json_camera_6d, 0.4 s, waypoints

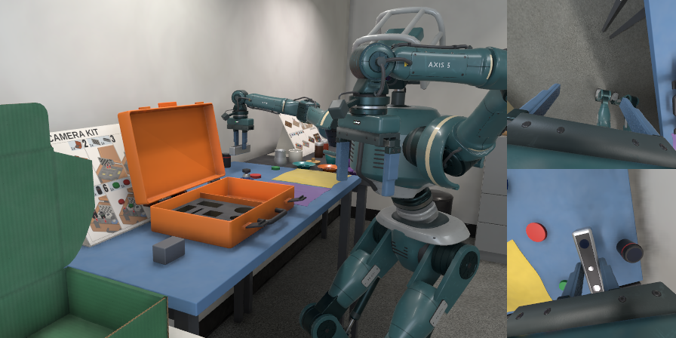R -57 -99 1915, 0 98 21, -84 -12 54, 29. L 198 22 797, -1 98 21, -47 -19 86, 110. Base. Camera 417, 1 -98 -21
{"right": {"position": [-0.057, -0.099, 1.915], "rotation": [-0.550, 0.177, -0.817, -0.835, -0.122, 0.536], "gripper": 0.029}, "left": {"position": [0.198, 0.022, 0.797], "rotation": [-0.883, 0.089, -0.460, -0.469, -0.191, 0.862], "gripper": 0.110}, "base": [0.000, 0.000, 0.000]}

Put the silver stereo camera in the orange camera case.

{"right": {"position": [-0.009, -0.101, 1.769], "rotation": [-0.524, 0.175, -0.834, -0.852, -0.115, 0.511], "gripper": 0.021}, "left": {"position": [0.198, 0.022, 0.796], "rotation": [-0.883, 0.088, -0.460, -0.469, -0.192, 0.862], "gripper": 0.110}, "base": [0.000, 0.000, 0.000]}
